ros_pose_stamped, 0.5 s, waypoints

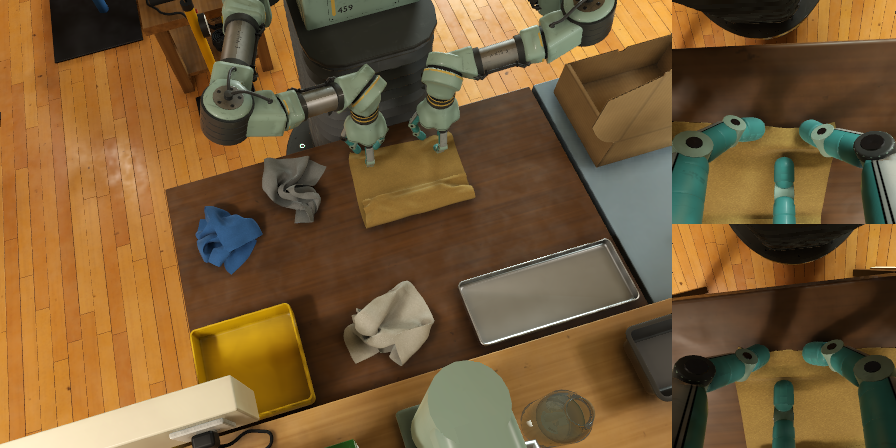R 352 -74 815, 0 1 -100, 58 81 0, 32, tips 0 -22 147, 23 13 147, -20 11 147. L 365 90 815, 0 0 -100, -47 88 0, 33, tips 0 23 147, 23 -13 147, -21 -12 146. Base. Camera 1037 -252 1953, -42 5 -91, 27 96 -7
right_pose: {position: {x: 0.3523, y: -0.0735, z: 0.8152}, orientation: {x: -0.307, y: -0.952, z: -0.003, w: 0.001}}
right_gripper: {position: 0.0316}
right_thumb: {thumb_x: 0.0000, thumb_y: -0.0223, thumb_z: 0.1465}
right_index: {index_x: 0.0227, index_y: 0.0131, index_z: 0.1469}
right_middle: {middle_x: -0.0200, middle_y: 0.0113, middle_z: 0.1466}
left_pose: {position: {x: 0.3654, y: 0.0896, z: 0.8148}, orientation: {x: -0.241, y: 0.971, z: -0.002, w: 0.000}}
left_gripper: {position: 0.0332}
left_thumb: {thumb_x: 0.0000, thumb_y: 0.0232, thumb_z: 0.1466}
left_index: {index_x: 0.0232, index_y: -0.0133, index_z: 0.1467}
left_middle: {middle_x: -0.0209, middle_y: -0.0118, middle_z: 0.1463}
base: {forward: 0.0000, left: 0.0000, turn_left: 0.000}

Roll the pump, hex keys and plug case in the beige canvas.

right_pose: {position: {x: 0.3609, y: -0.0759, z: 0.8119}, orientation: {x: -0.308, y: -0.952, z: -0.001, w: 0.001}}
right_gripper: {position: 0.0207}
right_thumb: {thumb_x: 0.0000, thumb_y: -0.0134, thumb_z: 0.1463}
right_index: {index_x: 0.0220, index_y: 0.0133, index_z: 0.1468}
right_middle: {middle_x: -0.0126, middle_y: 0.0075, middle_z: 0.1465}
left_pose: {position: {x: 0.3738, y: 0.0904, z: 0.8117}, orientation: {x: -0.241, y: 0.970, z: 0.000, w: 0.001}}
left_gripper: {position: 0.0215}
left_thumb: {thumb_x: 0.0000, thumb_y: 0.0135, thumb_z: 0.1466}
left_index: {index_x: 0.0224, index_y: -0.0130, index_z: 0.1468}
left_middle: {middle_x: -0.0135, middle_y: -0.0079, middle_z: 0.1462}
base: {forward: 0.0001, left: 0.0000, turn_left: 0.000}
